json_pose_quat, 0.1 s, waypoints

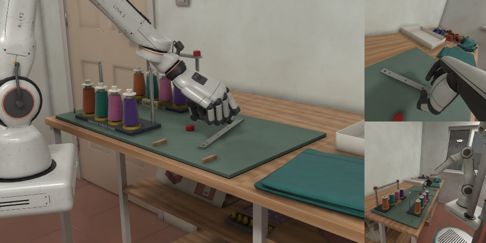R 590 177 54, 19 29 -94, 81 -58 -1, 19, tips 24 38 154, 24 96 156, 9 61 105, -14 57 93, -30 56 84. Base. Camera 281 -1173 466, 15 95 -28, 99 -17 -3
{"arm": {"position": [0.590, 0.177, 0.054], "rotation": [0.086, -0.876, -0.450, -0.152], "gripper": 0.019, "thumb": [0.024, 0.038, 0.154], "index": [0.024, 0.096, 0.156], "middle": [0.009, 0.061, 0.105], "ring": [-0.014, 0.057, 0.093], "little": [-0.030, 0.056, 0.084]}, "base": [0.000, 0.000, 0.000]}

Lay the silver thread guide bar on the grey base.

{"arm": {"position": [0.592, 0.174, 0.041], "rotation": [0.079, -0.878, -0.447, -0.154], "ring": [-0.014, 0.058, 0.094]}}
